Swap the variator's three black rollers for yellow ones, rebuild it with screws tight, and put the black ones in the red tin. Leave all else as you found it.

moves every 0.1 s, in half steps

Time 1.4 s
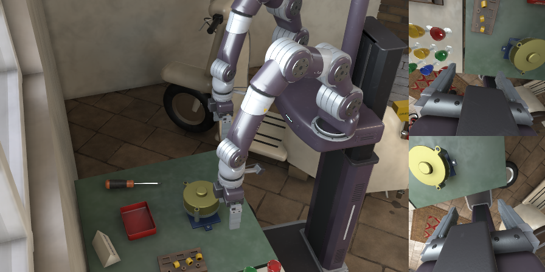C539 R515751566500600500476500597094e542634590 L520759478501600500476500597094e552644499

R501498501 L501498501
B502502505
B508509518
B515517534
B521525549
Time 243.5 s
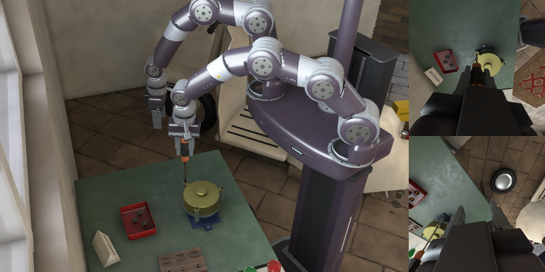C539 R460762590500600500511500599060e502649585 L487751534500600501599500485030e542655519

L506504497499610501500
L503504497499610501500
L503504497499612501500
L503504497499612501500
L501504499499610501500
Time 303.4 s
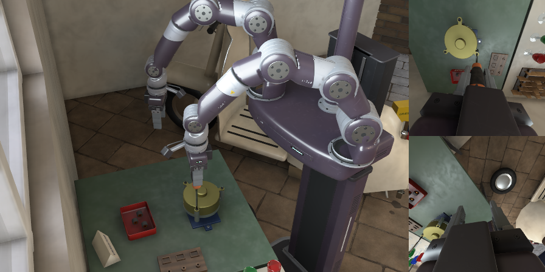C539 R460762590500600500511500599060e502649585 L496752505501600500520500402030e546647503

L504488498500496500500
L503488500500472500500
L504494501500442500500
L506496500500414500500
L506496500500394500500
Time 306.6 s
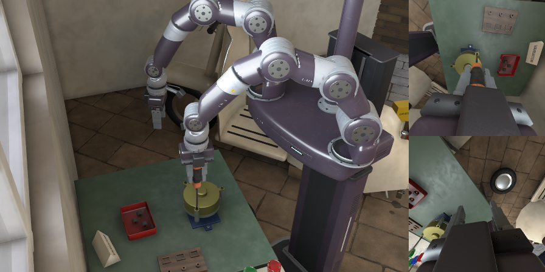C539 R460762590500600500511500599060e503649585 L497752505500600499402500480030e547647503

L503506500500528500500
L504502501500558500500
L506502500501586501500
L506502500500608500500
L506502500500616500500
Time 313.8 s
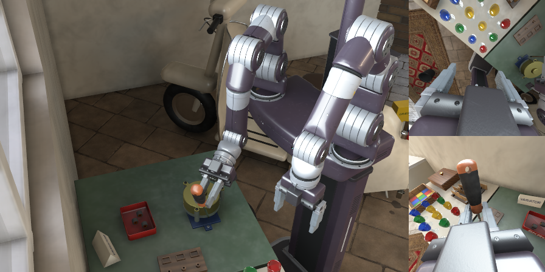C539 R497752481455542421414503550026e530661537 L561728447499600500424499565094e592622484

R427522580528528479500 L513502498
R427524580528530479500
R429526581526530478500
R432526581526530475500
R435528581525532474500
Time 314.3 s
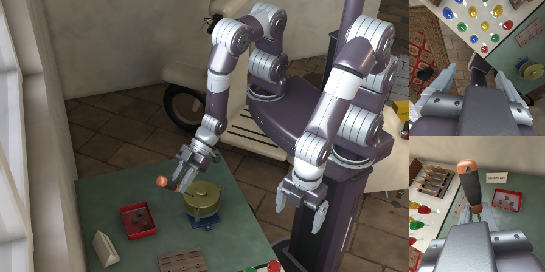C539 R477759503450569448431505572026e520653545 L561729447499600500423500563094e592622485

R435530581523532475500
R435530581522532474500
R436530580520530472500
R436532580519530471500
R436534580517530470500
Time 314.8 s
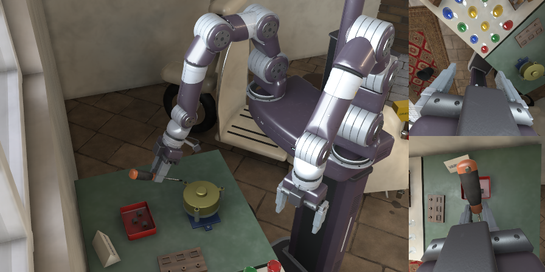C539 R459768525461589476456505590026e508653552 L561729447499600500423500563094e592622485

R437534578516530471500
R436534580515528470500
R437534581513528468500
R437536584510528469500
R440540578510526469500
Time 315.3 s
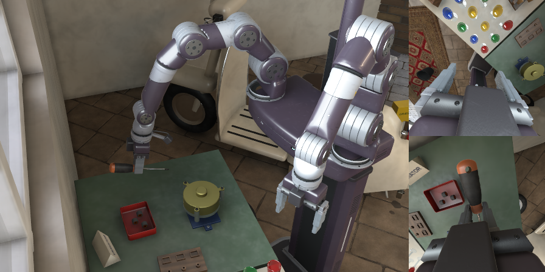C539 R442779546486599495482503598026e491663560 L561729447499600500423500563094e592622485

R447548568509522473500
R458562554506516479500
R477584530505508489500
R495596509
R501586501
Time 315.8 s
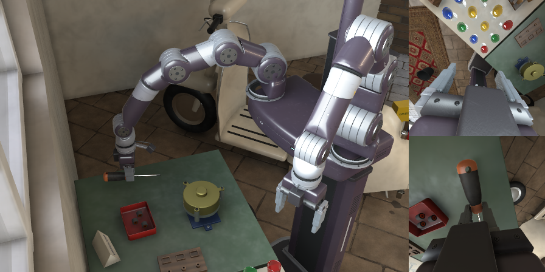C539 R434800556501600500492500600026e479688564 L561729447499600499423500563094e592622485

R503564500
R503534500
hold
hold
hold
R501502499
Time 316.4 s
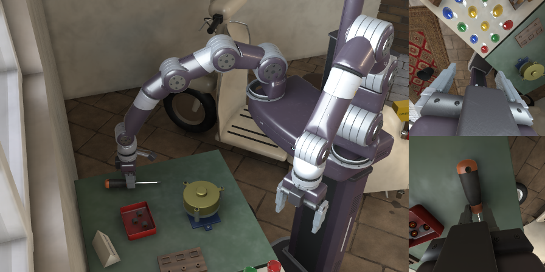C539 R435807556500600500492500600026e479696564 L561729447499600500423500563094e592622485

R500506500
R501508501500502500500
R501498501500500500500
hold
hold
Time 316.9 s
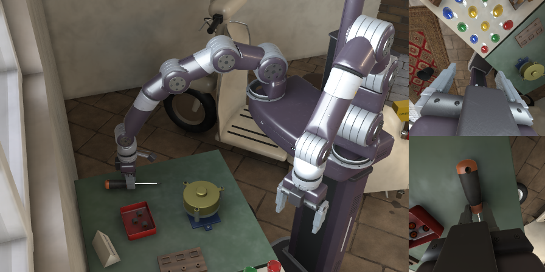C539 R434807556500600500492500600026e479697564 L561729447499600500423500563094e592622485

hold
hold
hold
R503498500500500500512
hold
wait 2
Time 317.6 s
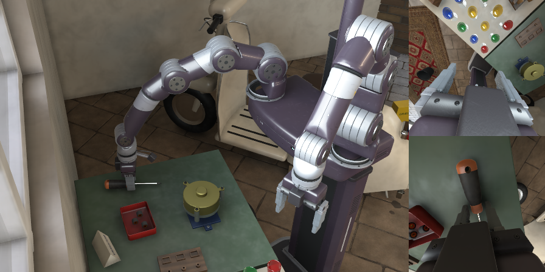C539 R434807556500600500492500600038e479697564 L561729447499600500423500563094e592622485

hold
R501476501
R501446501499502501540
R504420504499502501540
R509406508500500500540
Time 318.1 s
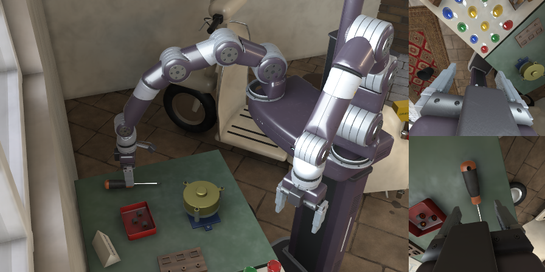C539 R435795556499600500493500600090e480687565 L561729447500600500423500563094e592622485

R516400518501500499516
R523402528
R527406536
R529408539
R528418535
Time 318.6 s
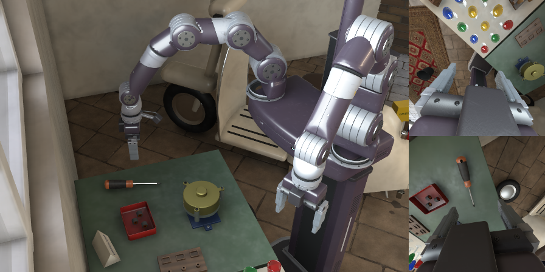C539 R441769565499600500493500600094e487662570 L561729447500600500423500563094e592622485

R525434529
R515458519
R507482507
hold
hold
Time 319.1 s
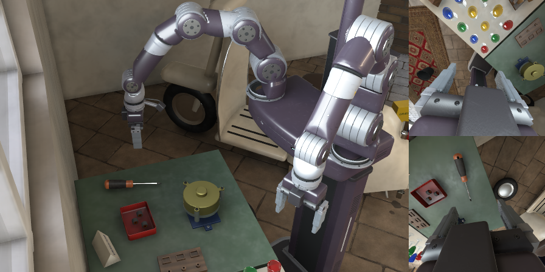C539 R443762568500600500493500600094e491654573 L561729447499600500423500563094e592622484

R501498501
hold
hold
R500498503
R500498503
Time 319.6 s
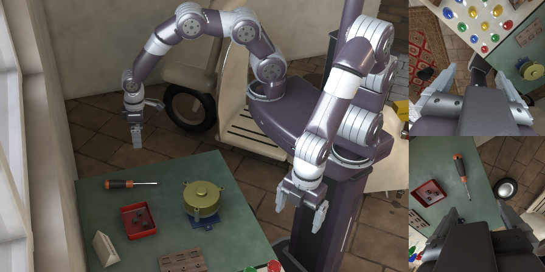C539 R443762568500600500493500600094e491654573 L561729447499600500423500563094e592622485

hold
hold
hold
hold
hold
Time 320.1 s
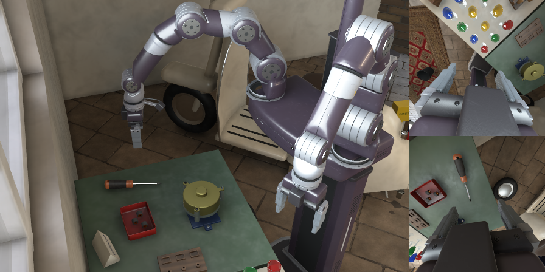C539 R443762568500600500493500600094e491654573 L561729447499600500423500563094e592622485

hold
hold
hold
hold
hold
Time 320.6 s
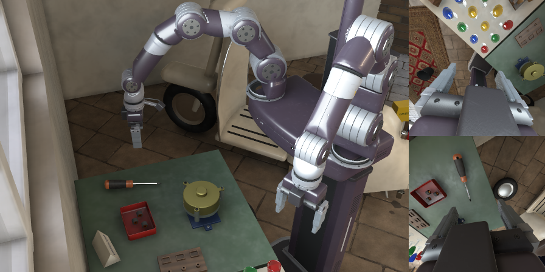C539 R443762568500600500493500600094e491654573 L561729447499600500423500563094e592622485

done
